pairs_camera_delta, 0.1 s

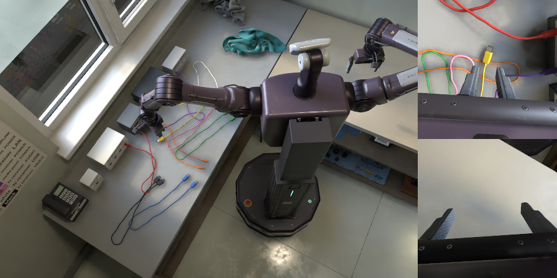R 692 -316 1556, 8 43 90, -100 4 7, 110. L -248 -32 1668, 8 42 90, -62 -69 37, 28. Base. Camera 1561, -8 -42 -90

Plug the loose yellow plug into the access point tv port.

R: position x=+0 y=+0 z=+0 rotation rx=+0.0 ry=-0.1 rz=+0.0 | L: position x=+2 y=+7 z=+16 rotation rx=-0.2 ry=+1.8 rz=+3.6 grip=-3 | base forward=+0 left=+0 turn_left=+0.0
